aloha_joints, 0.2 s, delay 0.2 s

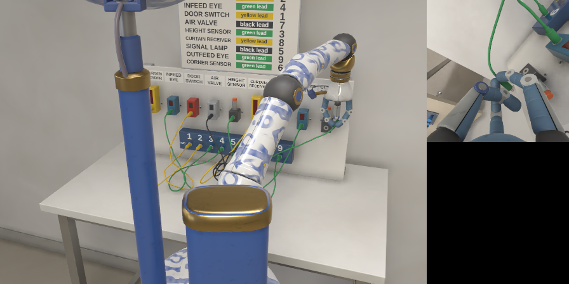R joints 32 43 -12 43 10 92 -26, 533 -350 256, 6 -1 -100, 97 -24 6, 12, tips 0 28 100, 7 2 141, -8 -1 141. Torso joints 510. Base. Camera -750 3 781, 91 2 -41, 2 -100 -2
[0.565, 0.747, -0.207, 0.747, 0.169, 1.602, -0.462, 0.09, 0.000, 0.028, 0.100, 0.007, 0.002, 0.141, -0.008, -0.001, 0.141, 0.510, 0.000, 0.000, 0.000]

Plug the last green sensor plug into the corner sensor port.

[0.533, 0.744, -0.198, 0.810, 0.163, 1.542, -0.470, 0.07, 0.000, 0.028, 0.100, -0.005, -0.001, 0.134, 0.006, -0.001, 0.133, 0.510, 0.000, 0.000, 0.000]
